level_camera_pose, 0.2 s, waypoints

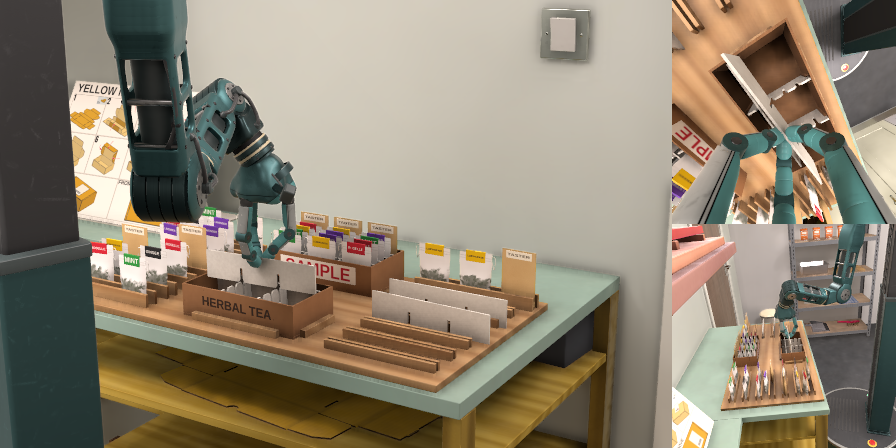R -123 510 1654, -6 100 -3, -100 -6 4, 0, tips 0 -8 151, 9 5 152, -6 3 151. Base. Camera 614, 0 27 96, 100 1 0
R469627664494600497400494504000t500500500i500500500m500500500 B500500500

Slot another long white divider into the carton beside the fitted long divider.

R469629664494600498400494507001t500511493i481489488m517491488
